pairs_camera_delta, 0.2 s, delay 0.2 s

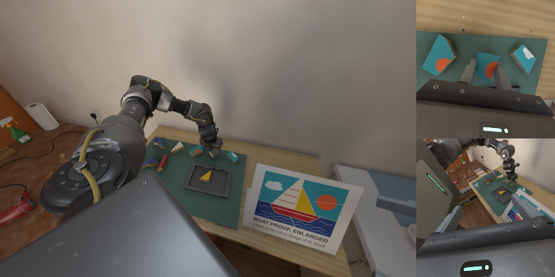R 240 132 202, -69 -10 72, 66 -50 56, 110. L 32 67 855, 17 51 84, 90 28 -35, 40. Base. Camera 1631, 0 -74 -67

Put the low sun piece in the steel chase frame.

R: position x=+0 y=+0 z=+0 | L: position x=-25 y=+20 z=-41 rotation rx=-3.0 ry=-19.3 rz=-28.2 grip=-10 | base forward=+0 left=+0 turn_left=+0.0
